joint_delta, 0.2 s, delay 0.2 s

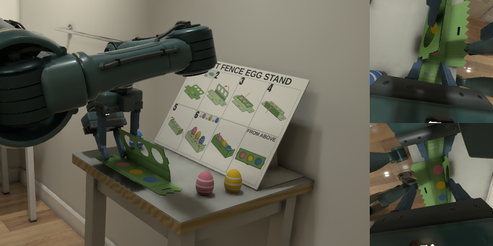R joints 103 9 -100 99 100 -80 -3, 388 37 85, 2 0 -100, 100 2 2, 81. L joints 96 51 -115 111 -65 39 -48, 416 99 17, 0 -61 -79, -100 0 0, 43. Torso joints 261. Base. Camera -198 -893 421, 63 73 -25, 77 -64 8

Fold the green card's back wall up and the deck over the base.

R510486443612371560645499 L494495494495494494504501 B500500500
